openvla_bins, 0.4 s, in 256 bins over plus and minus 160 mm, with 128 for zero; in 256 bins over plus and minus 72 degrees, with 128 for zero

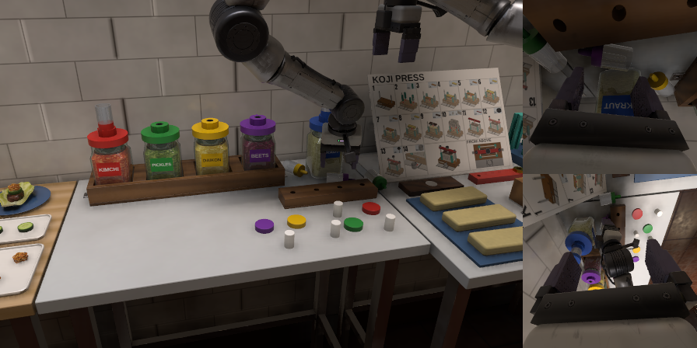R 305 -281 957, 0 90 43, 31 41 -86, 94. L 203 -35 1086, 4 74 67, -99 -7 13, 69. Base. Camera 515, 0 -90 -44

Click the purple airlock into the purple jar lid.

128 128 128 128 128 128 255 128 144 137 128 127 128 186 128 128 128
